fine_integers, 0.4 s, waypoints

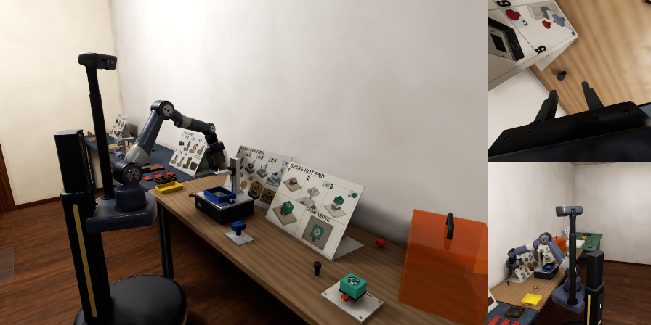R 579 284 157, 29 0 -96, -96 -4 -29, 48. Base. Camera 216 -1460 649, 28 92 -27, 96 -29 -1
57853,28411,15735,-21041,20282,-3030,4833,0,0,0

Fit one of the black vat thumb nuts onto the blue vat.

62843,31076,10735,-27778,17032,-6530,4833,51,0,2
